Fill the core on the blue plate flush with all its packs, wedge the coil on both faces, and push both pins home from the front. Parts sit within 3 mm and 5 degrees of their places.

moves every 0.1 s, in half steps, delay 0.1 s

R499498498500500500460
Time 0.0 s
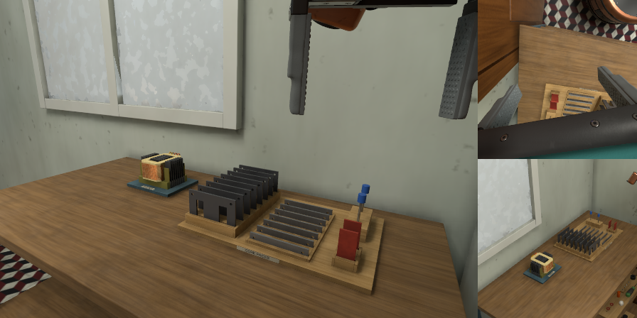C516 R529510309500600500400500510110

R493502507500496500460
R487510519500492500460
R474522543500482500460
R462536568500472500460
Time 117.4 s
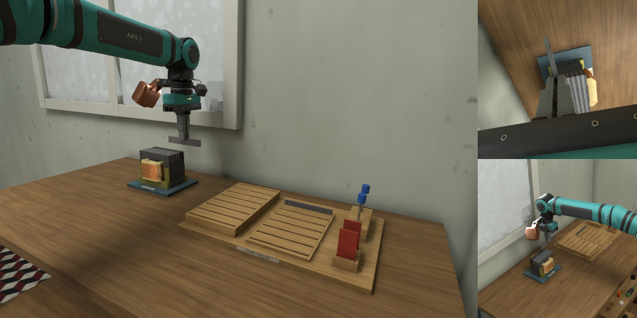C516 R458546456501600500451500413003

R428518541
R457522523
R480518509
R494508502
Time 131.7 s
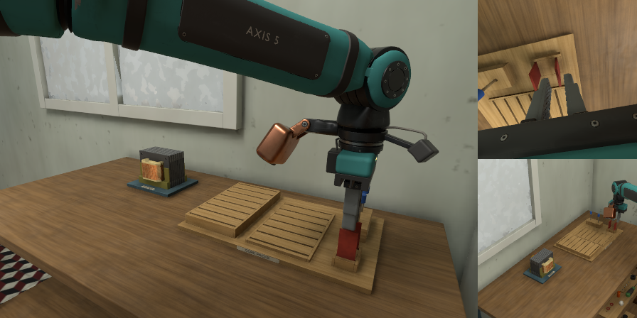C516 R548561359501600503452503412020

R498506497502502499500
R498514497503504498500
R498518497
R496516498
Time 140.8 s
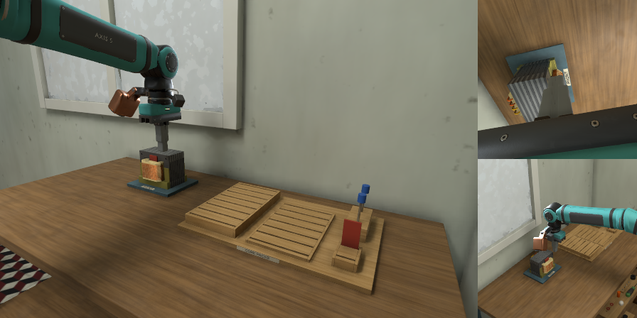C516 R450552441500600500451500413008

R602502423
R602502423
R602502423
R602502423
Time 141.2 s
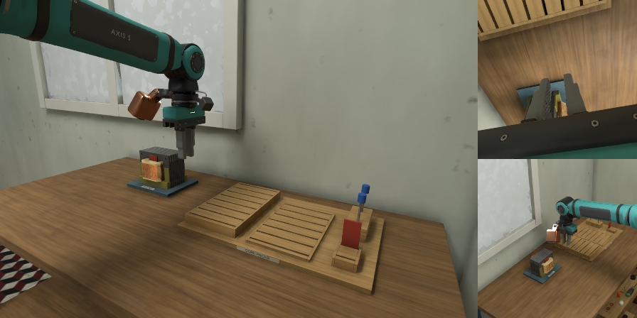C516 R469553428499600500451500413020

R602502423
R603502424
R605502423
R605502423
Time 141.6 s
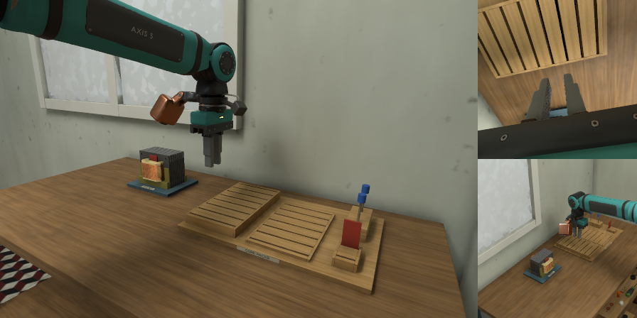C516 R487554414500600500451500413020

R604502422
R602502423
R602502423
R603502424
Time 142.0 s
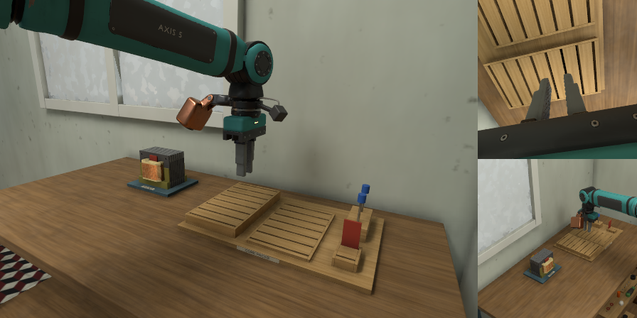C516 R506555401500600500451500413020

R605502423
R605504423
R605504423
R602502423
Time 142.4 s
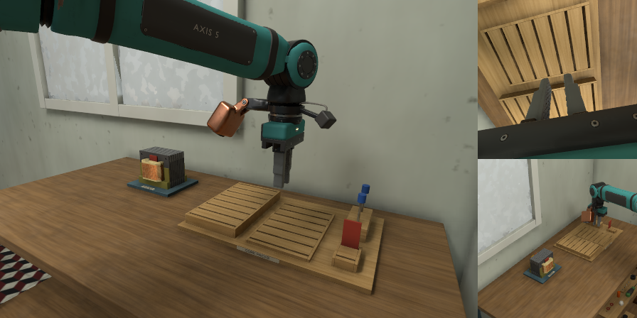C516 R526556388499600500451500413020

R602504423
R599504425
R585512437
R566520451
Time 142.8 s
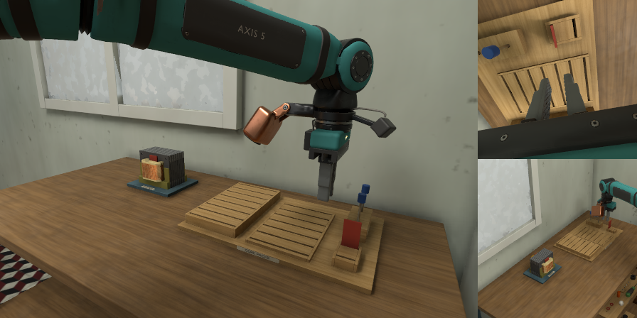C516 R544557374500600500451500413020

R536522472
R514518485
R500510497
R499504498
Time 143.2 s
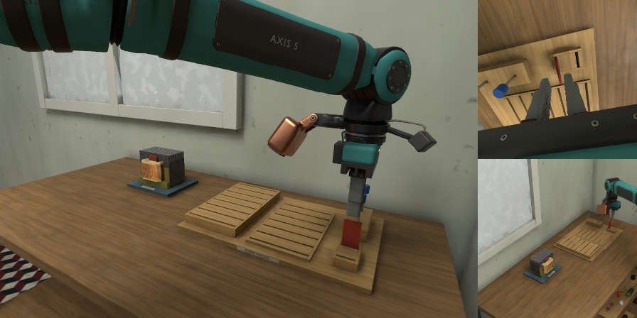C516 R553561368500600500451500413020

hold
hold
hold
R498502497503502498500
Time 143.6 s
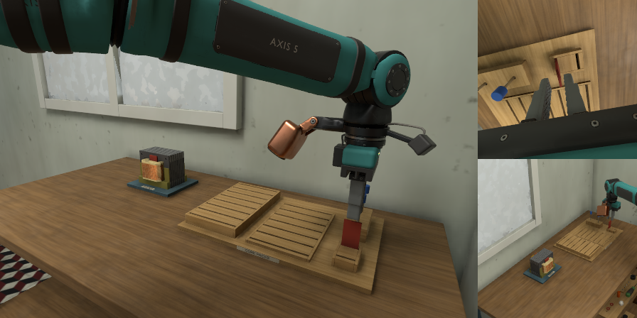C516 R554562368500600500451500413020

R497508495507502495500
R495516493507502495500
R497518495505500497500
R498514497
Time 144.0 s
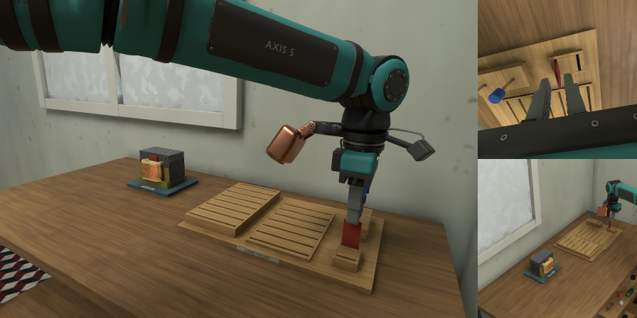C516 R553564367502600503451503413020

hold
hold
hold
R497496500500500500480
hold
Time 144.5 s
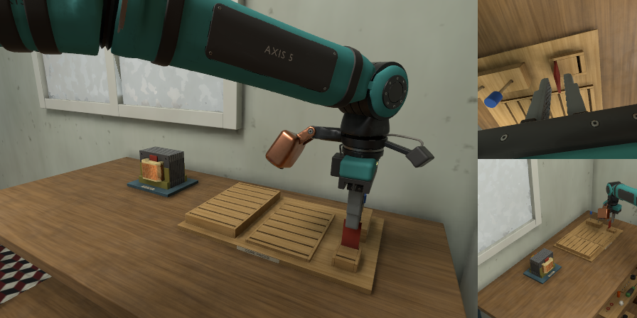C516 R553565367502600504451504413020

hold
hold
R498488497
R498472497
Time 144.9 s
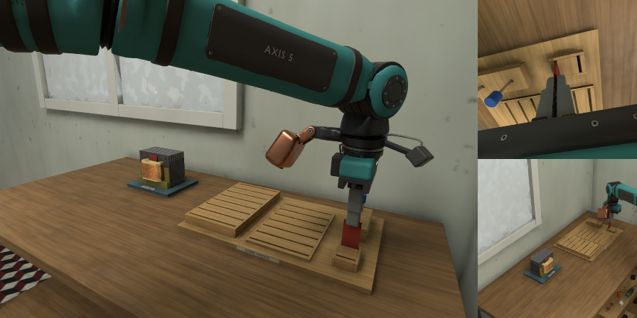C516 R553565367502600503451504413002

R494444502
R487414509
R466406529
R442424553
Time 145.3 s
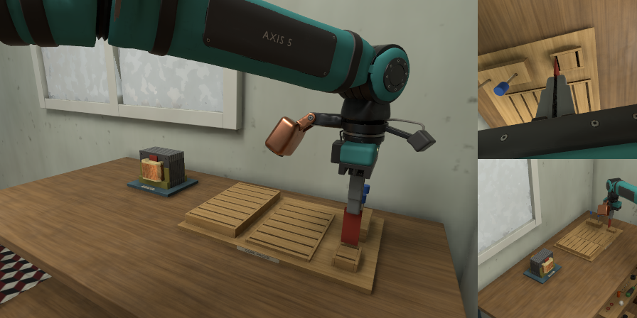C516 R552557368502600503451504413002

R420450574
R410468583
R406476586
R405480587500500503500
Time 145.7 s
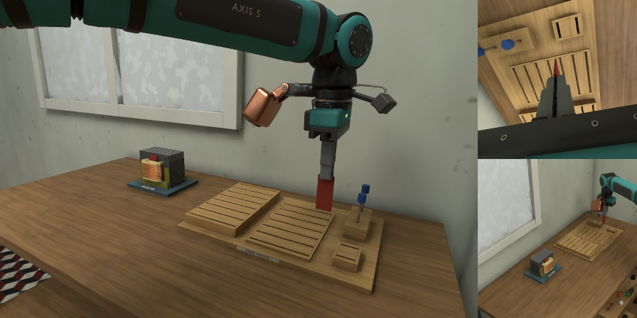C516 R540547379503600503451504413002

R405482587
R405480587
R405482587
R405480587
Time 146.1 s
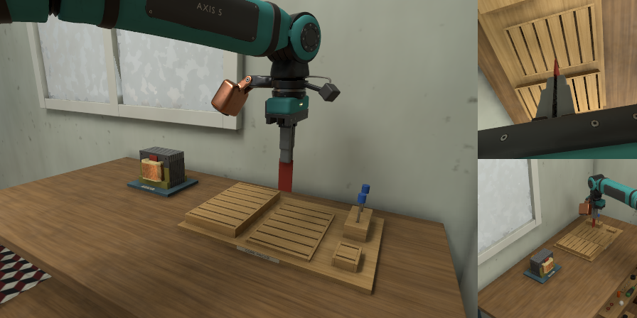C516 R524544395502600502450503413002

R403480588
R403480588501498502500
R403480588
R405480587
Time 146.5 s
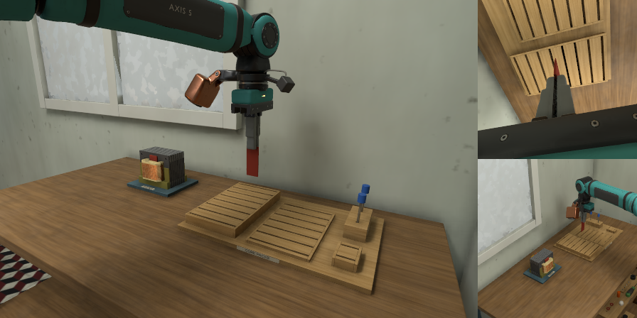C516 R507541411502600502451503413002

R405480587498500501500
R405482587
R405482587
R405482587
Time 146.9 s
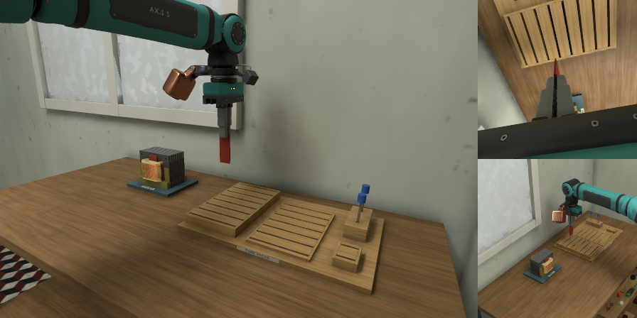C516 R490538427502600501451502413002

R406482586
R406482589
R405484587500500503500
R405484587
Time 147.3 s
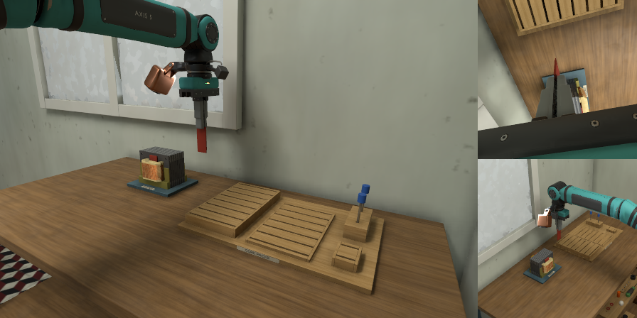C516 R473535443501600501451501413002

R405490587
R403492588
R412500580
R427512566
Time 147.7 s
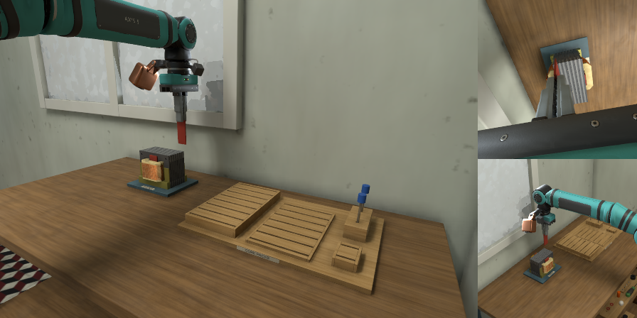C516 R456533459501600500451500413002

R452520543
R475520520
R491514504500498500500
hold
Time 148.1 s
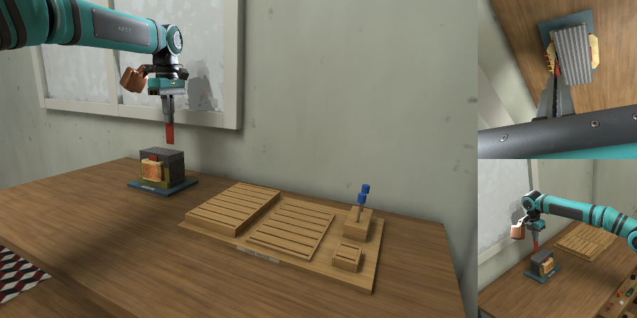C516 R446537468500600500451500413002

hold
hold
hold
R497504500504500502500
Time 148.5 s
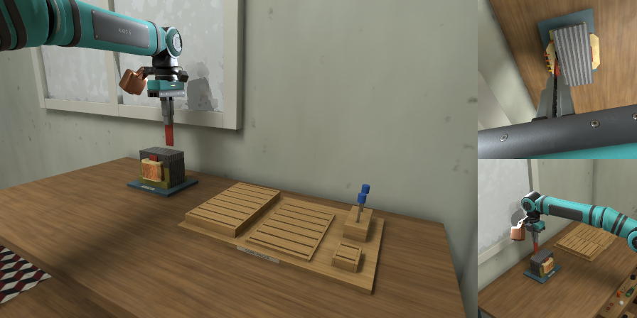C516 R446538468500600500451500413002

R497512500508500504500
R496524498511500505500
R495532496511500505500
R495532496
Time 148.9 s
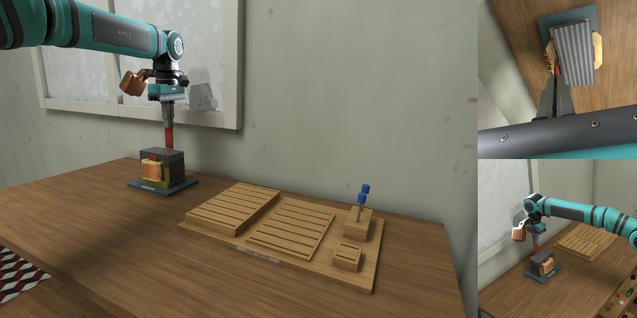C516 R445541468498600504451503413002

R496528498
R499522498
R499522498
R499534498
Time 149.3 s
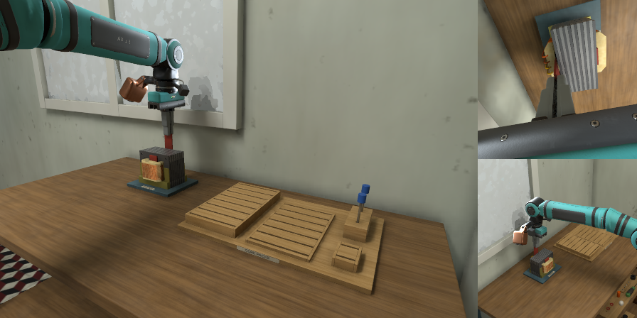C516 R445545468497600507451504413002

R499554498
R501568502
R504572502
R503564500
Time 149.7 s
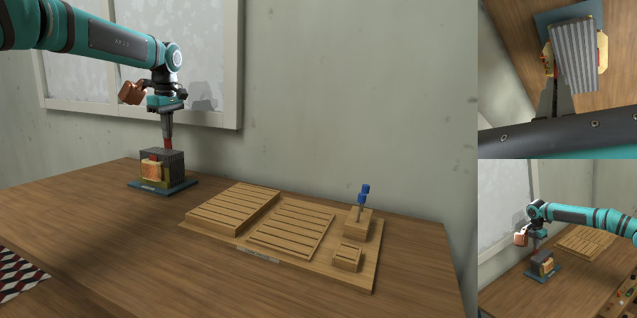C516 R445548468497600508452506413003

hold
hold
hold
R502528499
R502516499
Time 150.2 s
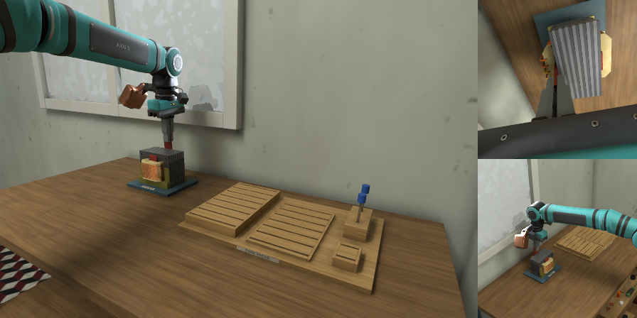C516 R445551468498600508451506413002

R502498499494500499500
R500480497493500497500
R502464496492502496500
R502454496489502495500
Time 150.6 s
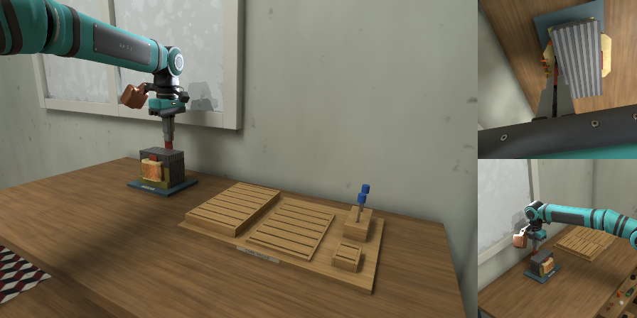C516 R445550469498600505451503413002

R500462497
R500476500
R499486498499498498500
hold
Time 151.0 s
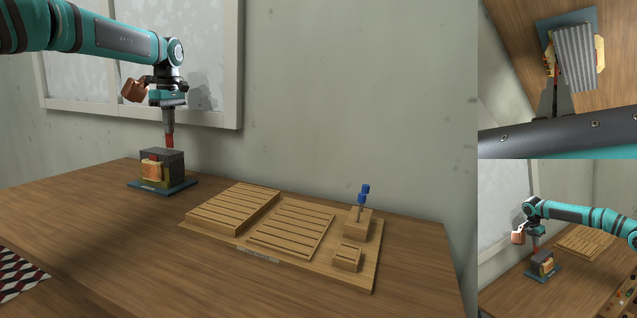C516 R446544468500600500451500413002

hold
hold
R499506496502500503500
R499514496505502507500
R501522494505502507500
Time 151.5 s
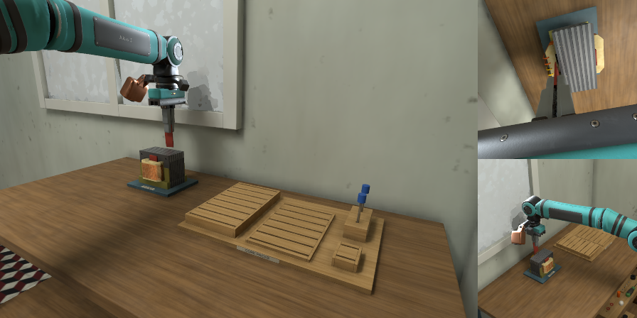C516 R446544468500600501451500413002

R498524494503500505500
R498526494
R498522497
R499518498
